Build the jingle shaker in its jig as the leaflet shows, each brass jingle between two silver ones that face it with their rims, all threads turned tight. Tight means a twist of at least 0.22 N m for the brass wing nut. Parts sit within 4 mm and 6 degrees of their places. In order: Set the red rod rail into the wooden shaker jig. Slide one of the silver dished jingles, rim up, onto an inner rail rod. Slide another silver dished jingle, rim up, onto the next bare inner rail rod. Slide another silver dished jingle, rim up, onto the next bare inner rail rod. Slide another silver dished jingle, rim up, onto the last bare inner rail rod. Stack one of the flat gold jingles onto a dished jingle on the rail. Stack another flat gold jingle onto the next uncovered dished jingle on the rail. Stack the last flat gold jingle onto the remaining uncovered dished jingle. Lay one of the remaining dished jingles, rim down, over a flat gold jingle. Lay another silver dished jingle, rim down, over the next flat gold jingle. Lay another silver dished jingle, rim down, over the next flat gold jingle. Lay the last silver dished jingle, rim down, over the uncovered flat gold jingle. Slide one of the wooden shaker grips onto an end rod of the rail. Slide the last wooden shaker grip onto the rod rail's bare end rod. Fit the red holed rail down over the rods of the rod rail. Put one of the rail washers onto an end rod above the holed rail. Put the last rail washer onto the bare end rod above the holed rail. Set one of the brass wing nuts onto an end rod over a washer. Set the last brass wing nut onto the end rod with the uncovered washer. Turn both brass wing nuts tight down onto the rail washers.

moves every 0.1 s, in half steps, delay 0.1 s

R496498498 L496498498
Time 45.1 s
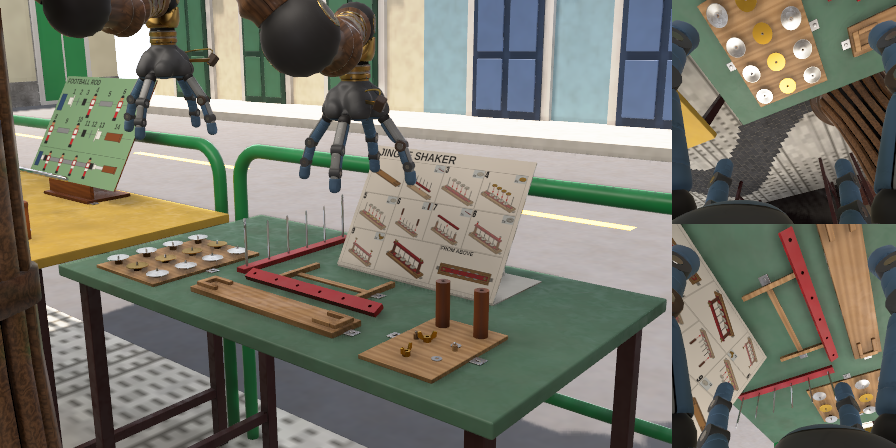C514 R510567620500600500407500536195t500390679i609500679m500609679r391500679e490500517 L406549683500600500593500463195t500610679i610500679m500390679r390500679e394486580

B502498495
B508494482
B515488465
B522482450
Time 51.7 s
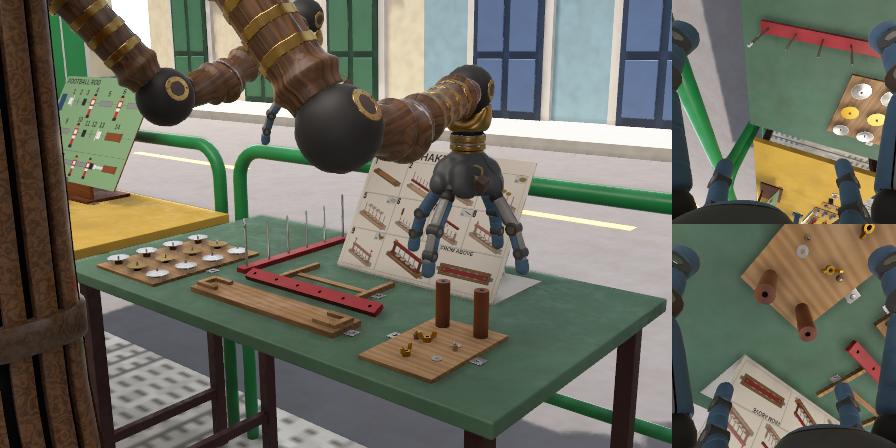C514 R556594573500600500425500566195t500390679i609500679m500609679r391500679e502528483 L485558710500594533516533407195t500610679i610500679m500390679r390500679e419528613

L485522510504528514500e465518533
L488524505502528513500e468516532
L492526498500528512500e469512531
L499522495498526508500e469508531
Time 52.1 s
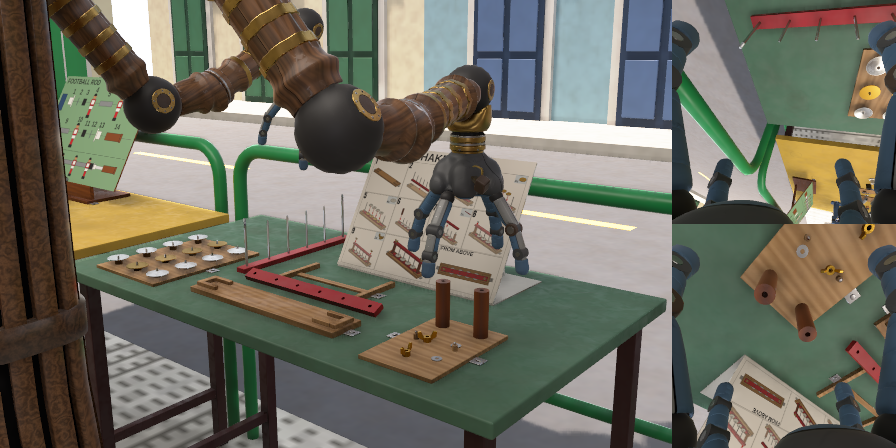C514 R556595573500600500425500566195t500390679i609500679m500609679r391500679e502528483 L482563712497593536491536407195t500610679i610500679m500390679r390500679e411532620

L507516492496522502500e475506532
L518510489495520497500e481502533
L526502487492518493500e485498535
L531494486491516488500e487494539
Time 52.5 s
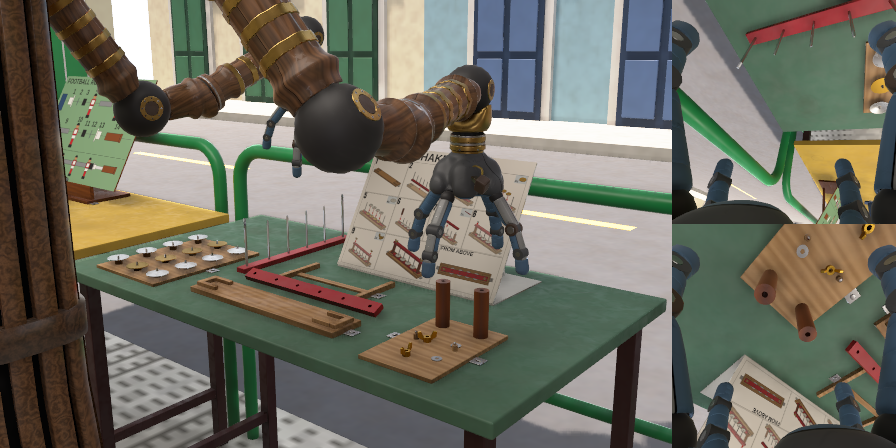C514 R556595573500600500425500566195t500390679i609500679m500609679r391500679e502528483 L485567710500594534474533410195t500610679i610500679m500390679r390500679e405534626

L535490483489514487500e489492540
L533486482487512486500e491490541
L530484480487512486500e490490542
L526484478486512488500e487488543
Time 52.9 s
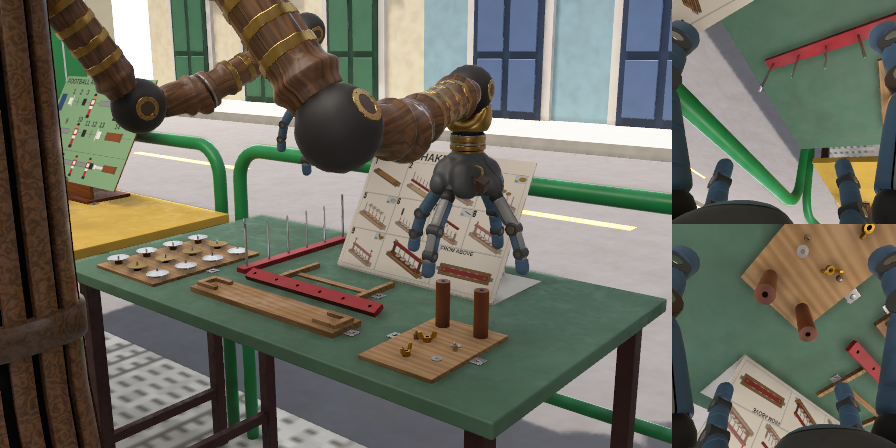C514 R557595573500600500425500566195t500390679i609500679m500609679r391500679e502528483 L493566706511596527466529411195t500610679i610500679m500390679r390500679e401533634

L523486476485512489500e487488543
L518488476485514489500e485486542
L516490477486516492500e484486544
L512488479490518494500e485484547
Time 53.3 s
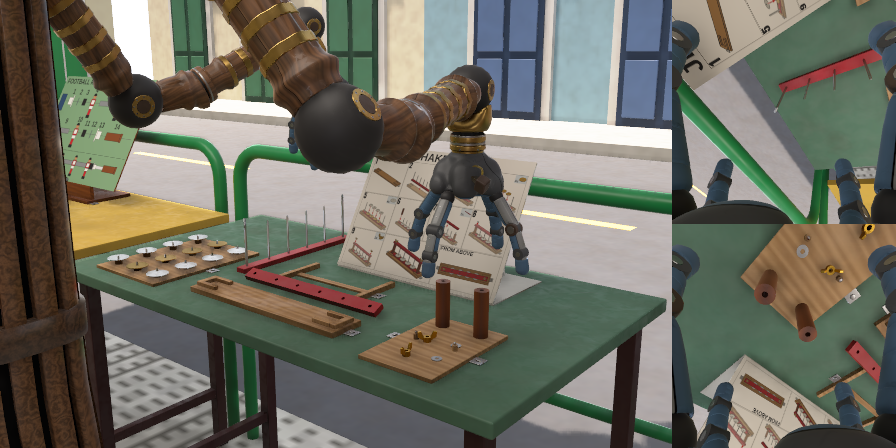C514 R556595573500600500425500566195t500390679i609500679m500609679r391500679e502528483 L499564701520597516460523412195t500610679i610500679m500390679r390500679e398531642

L508488482493522496500e485482547
L507488483495528497500e487478548
L504486489498530499500e488474549
L501488494501532503500e490472550
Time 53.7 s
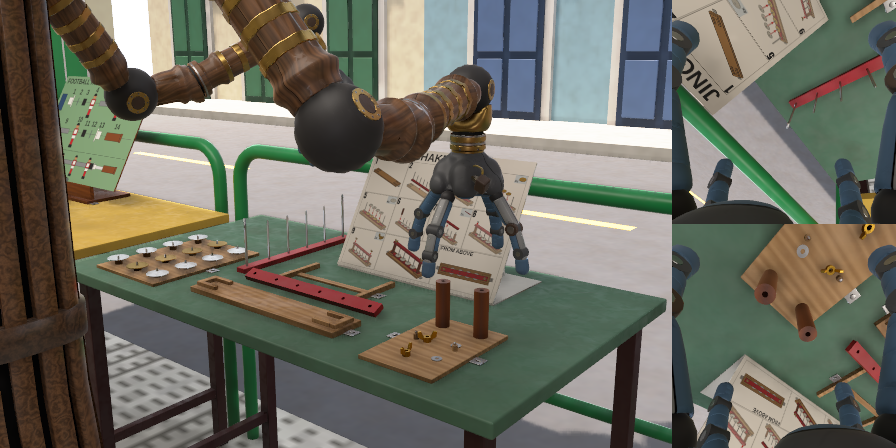C514 R557594573500600500425500566195t500390679i609500679m500609679r391500679e502528483 L502562696525597508446520419195t500610679i610500679m500390679r390500679e393528652

L498490496502534504500e490470550
L493496500504536505500e489472547
L489498503506534506500e488470546
L484502504506532506500e486470545
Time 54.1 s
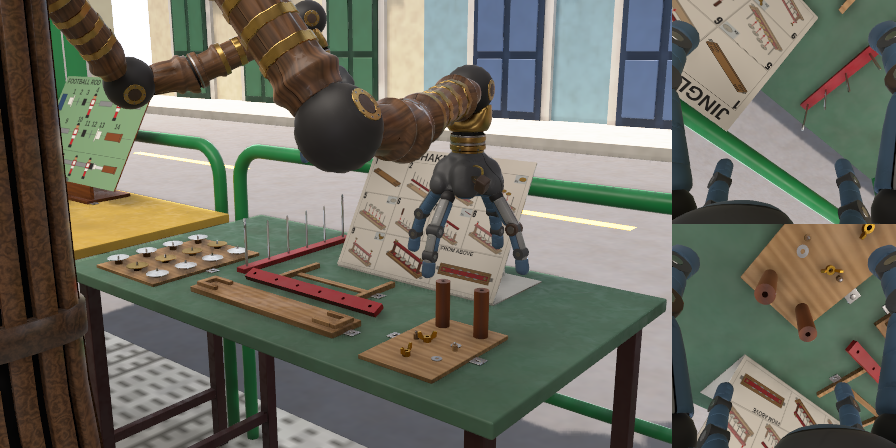C514 R557595573500600500425500566195t500390679i609500679m500609679r391500679e502528483 L502561695523597504426520436195t500610679i610500679m500390679r390500679e390523661

L478506506503532506500e483472541
L473510507502530508500e485472538
L472512509502526508500e484472537
L469516510502524508500e483474534
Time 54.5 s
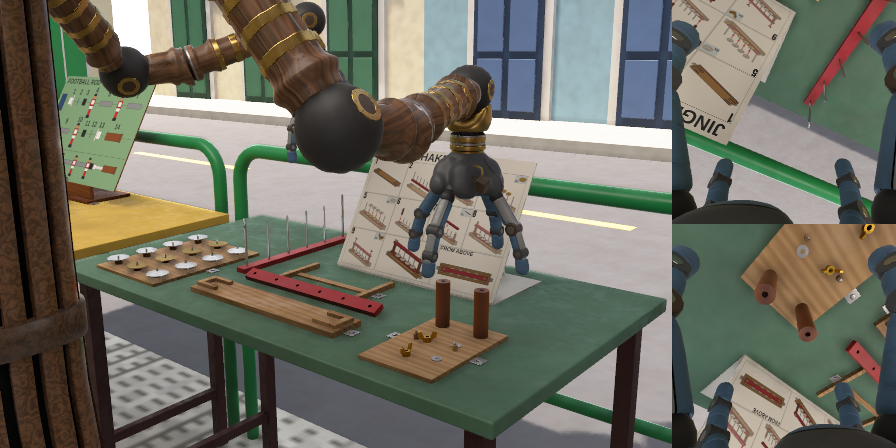C514 R556594573500600500425500566195t500390679i609500679m500609679r391500679e502528483 L498563696518598503412518456195t500610679i610500679m500390679r390500679e386517670

L465518510501522510500e485476531
L463516509501522510500e484476528
L462518510500520509500e485478526
L464518511500518509500e486478524
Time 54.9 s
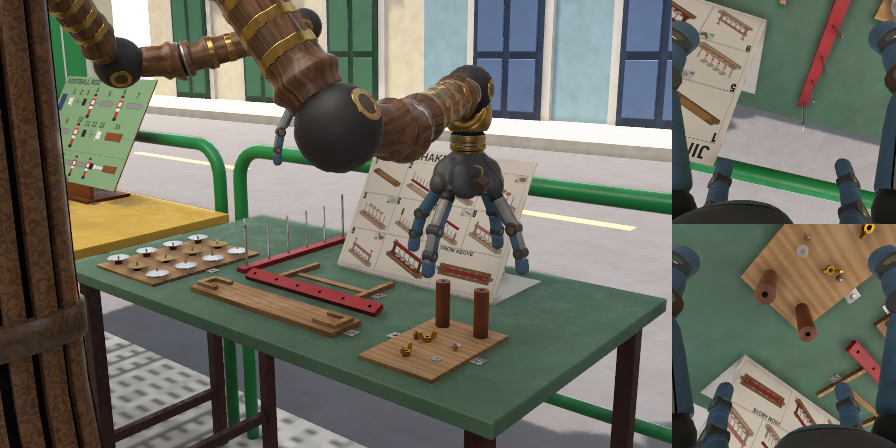C514 R556594573500600500425500566195t500390679i609500679m500609679r391500679e502528483 L491567698512599502404512473195t500610679i610500679m500390679r390500679e381513677

L465518510500516509500e488480521
L466514511500512507500e489482519
L467514509499512506500e488484516
L468512507499510506500e491486516
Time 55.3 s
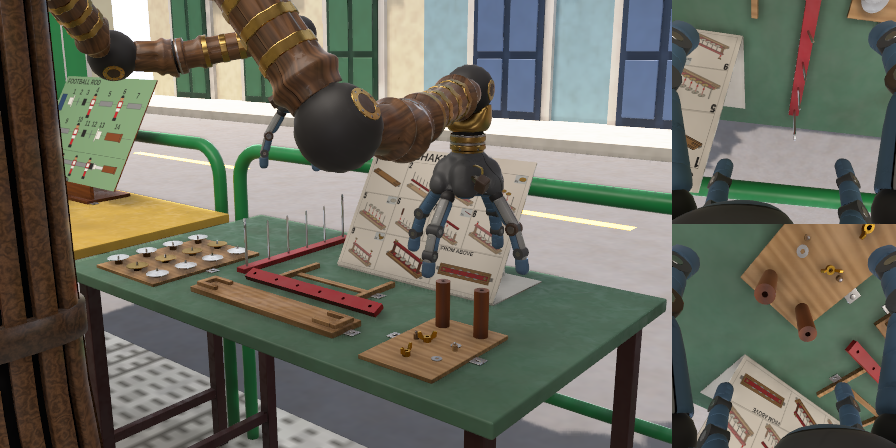C514 R556595573500600500425500566195t500390679i609500679m500609679r391500679e502528483 L483571700506600501401506485195t500610679i610500679m500390679r390500679e376509681

L471510506499508506500e495486513
L476510505499508506500e497488510
L481508505500506504500e498490508
L485506503501504503500e499492506
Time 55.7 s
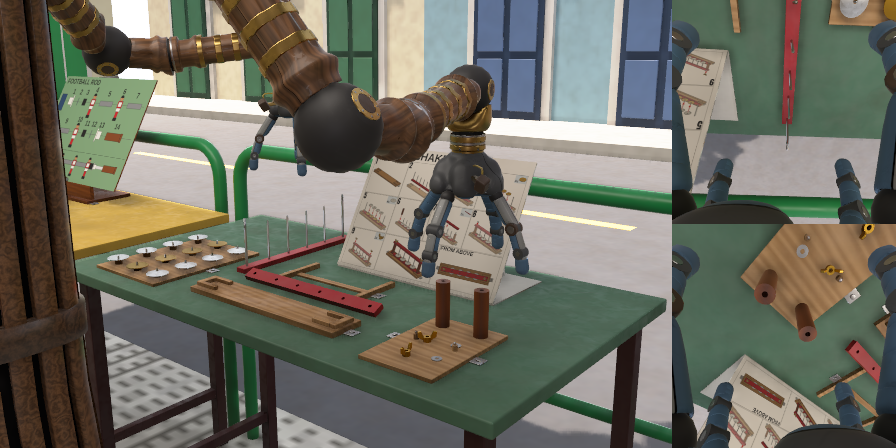C514 R556594573500600500425500566195t500390679i609500679m500609679r391500679e502528483 L478574702502600500400502492195t500610679i610500679m500390679r390500679e373507684

L487502502499502502500
hold
hold
hold
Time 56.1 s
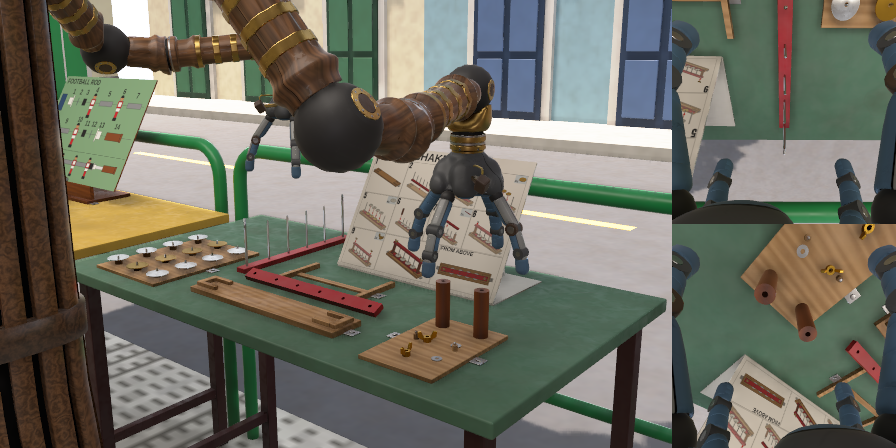C514 R556594573500600500425500566195t500390679i609500679m500609679r391500679e502528483 L476575702500600500400500494195t500610679i610500679m500390679r390500679e372506685

hold
hold
L494498499
hold
L496498500
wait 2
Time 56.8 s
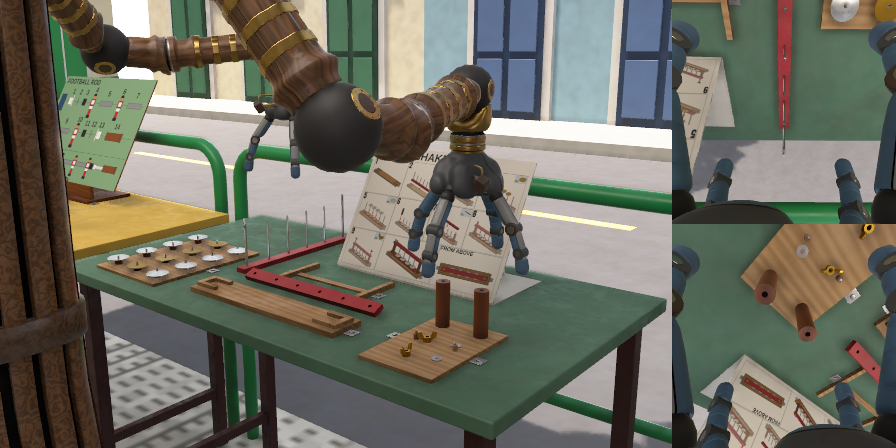C514 R556594573500600500425500566195t500390679i609500679m500609679r391500679e502528483 L475575702500600500400500494195t500610679i610500679m500390679r390500679e372506685

R494504499500522500500t500504500i496500500m500496500r504500500 L498506499t500496500i496500500m500504500r504500500
R491512500500544500500t500509500i491500500m500491500r509500500 L497512498t500490500i490500500m500510500r510500500
R488516500500552500500t500511500i489500500m500489500r511500500 L496516500t500489500i488500500m500512500r512500500
R487516502498554499500t500510500i489500500m500489500r511500500 L495516501t500491500i489500500m500511500r511500500
